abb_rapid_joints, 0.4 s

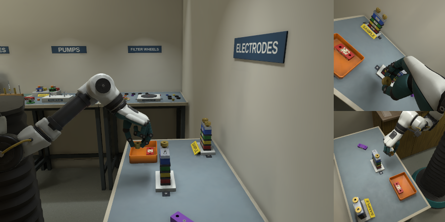R joints 11 16 115 4 -90 21, 466 -323 131, 0 0 -100, 95 -30 0, 18, tips 16 29 124, 23 63 125, 6 61 126, -10 41 58, -21 40 52. Torso joints 441. Base. Camera 196 -998 432, 48 84 -26, 87 -49 0
MoveAbsJ [10.5,15.7,115.2,3.6,-90.2,20.7], vmax, fine, tool0;
g_MoveTo 17.9;
Set_thumb [15.7,29.0,124.3];
Set_index [23.5,62.8,125.2];
Set_middle [6.1,60.9,125.6];
Set_ring [-9.8,40.9,57.8];
Set_little [-21.5,40.4,52.3];
Set_torso [440.7];
Set_base [0.0,0.0,0.0];

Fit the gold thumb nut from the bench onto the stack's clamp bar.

MoveAbsJ [15.1,38.3,108.3,44.9,-82.3,-2.6], vmax, fine, tool0;
g_MoveTo 3.2;
Set_thumb [16.6,44.0,119.9];
Set_index [22.4,56.2,123.2];
Set_middle [5.9,53.4,122.5];
Set_ring [-9.8,42.3,56.0];
Set_little [-21.3,40.9,51.8];
Set_base [0.0,-0.1,0.0];
